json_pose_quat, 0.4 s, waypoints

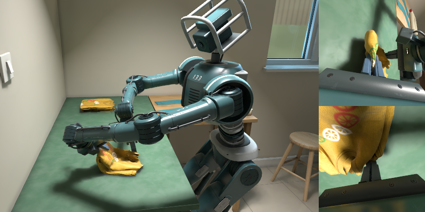R 372 14 25, -20 -1 -98, 3 -100 1, 3. L 501 48 68, -49 -61 -62, -83 12 55, 7. Base. Camera 436 1079 616, -15 -93 -33, -99 15 3
{"right": {"position": [0.372, 0.014, 0.025], "rotation": [0.006, 0.995, 0.017, -0.098], "gripper": 0.003}, "left": {"position": [0.501, 0.048, 0.068], "rotation": [0.437, 0.664, -0.607, 0.027], "gripper": 0.007}, "base": [0.000, 0.000, 0.000]}

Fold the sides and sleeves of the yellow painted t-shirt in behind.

{"right": {"position": [0.365, -0.005, 0.038], "rotation": [0.005, 0.998, 0.016, -0.059]}, "left": {"position": [0.501, 0.048, 0.069], "rotation": [0.437, 0.664, -0.606, 0.026], "gripper": 0.006}, "base": [-0.001, 0.000, 0.000]}
